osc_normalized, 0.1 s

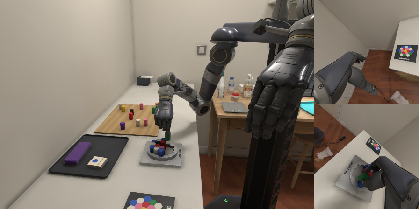R 420 -214 92, 1 1 -100, 71 70 2, 9, tips 16 29 124, 15 61 126, 6 45 63, -10 43 56, -22 41 51. L 559 240 353, 0 0 -100, -100 0 0, 96, tips 15 12 123, 21 -106 124, 4 -106 125, -13 -107 122, -28 -104 102. Base. Camera 957 401 522, -58 -74 -34, -79 62 -1

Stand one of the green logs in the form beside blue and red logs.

[0.000, -0.002, -0.014, 0.000, 0.000, 0.000, 1.00, 0.000, 0.000, 0.000, 0.000, 0.000, 0.000, 0.000, 0.000, 0.000, 0.000, 0.000, 0.000, 0.000, 0.000, 0.000, 0.000, 0.000, 0.000, 0.000, 0.000, 0.000, -1.00, 0.000, 0.000, 0.000, 0.000, 0.000, 0.000, 0.000, 0.000, 0.000, 0.000, 0.000, 0.000, 0.000, 0.000, 0.000, 0.000, 0.000, 0.000]
